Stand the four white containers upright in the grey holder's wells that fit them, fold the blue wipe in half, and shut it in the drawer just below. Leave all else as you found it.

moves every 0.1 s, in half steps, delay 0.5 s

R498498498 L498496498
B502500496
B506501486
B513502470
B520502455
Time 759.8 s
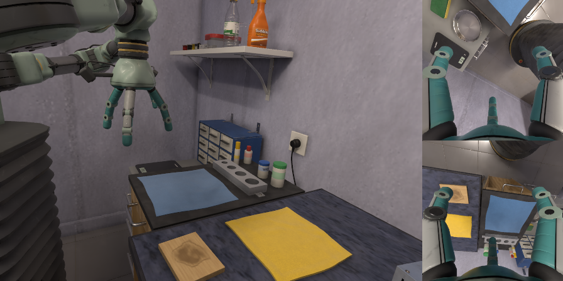C516 R458538383500600500489500599142t500418647i571541647m429541647e449489314 L431539467501600500512499401143t500582647i571459647m429459647e380504509

B526502442
R503500495 L503500495 B531503433
B534503425
B536503421
B536502420
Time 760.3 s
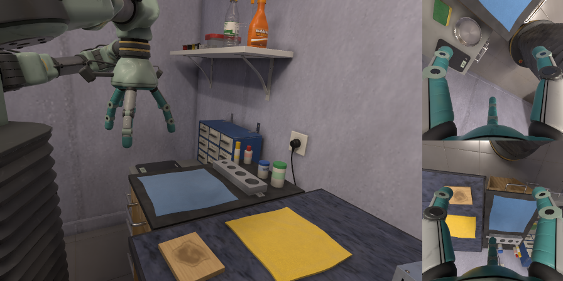C516 R461537378500600500494500600142t500418647i571541647m429541647e450489311 L438539464501600499506499400143t500582647i571459647m429459647e387504508

B534503424
B531502430
B527502439
B523502450
B516502464
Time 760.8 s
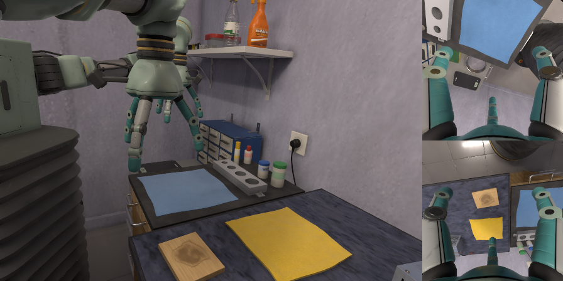C516 R476538352500600500519500598142t500418647i571541647m429541647e448489290 L476539440500600499482499402143t500582647i571459647m429459647e434504497

B509501480
hold
hold
hold
hold
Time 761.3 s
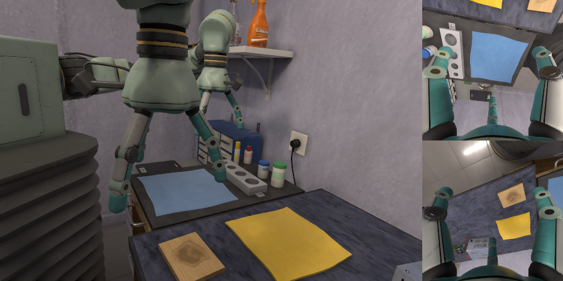C516 R483538325500600500539500592142t500418647i571541647m429541647e442489270 L502539412500600499461500408143t500582647i571459647m429459647e475504475

hold
hold
hold
hold
L507502507500492500500t500496500i496502500m504502500
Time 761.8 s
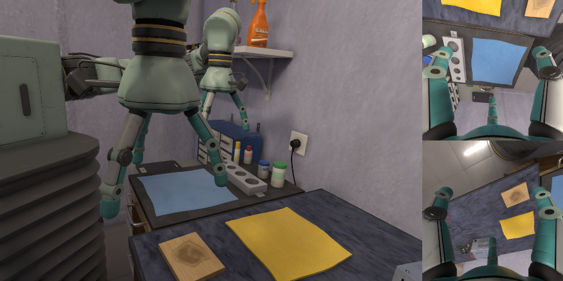C516 R483538323500600500541500591142t500418647i571541647m429541647e441489268 L503539410500600499459499409143t500582647i571459647m429459647e481504472

L520508513500484500500t500488500i489506500m511506500
L538516524500472500500t500488500i490506500m510506500
L550522530500464500500t500490500i491506500m509506500
L557526537500456500500t500494500i491506500m509506500
L559528539502454500500t500495500i490505500m510505500
